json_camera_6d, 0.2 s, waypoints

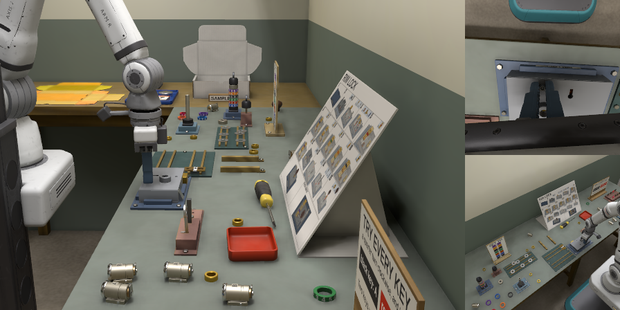R -187 48 1227, 0 96 29, -13 -29 95, 8. Base. Camera 452, 0 -96 -29
{"arm": {"position": [-0.187, 0.048, 1.227], "rotation": [-0.991, 0.038, -0.128, -0.133, -0.292, 0.947], "gripper": 0.008}, "base": [0.000, 0.000, 0.000]}

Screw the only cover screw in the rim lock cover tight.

{"arm": {"position": [-0.187, 0.048, 1.227], "rotation": [-0.997, -0.024, 0.077, 0.081, -0.293, 0.953], "gripper": 0.023}, "base": [0.000, 0.000, 0.000]}
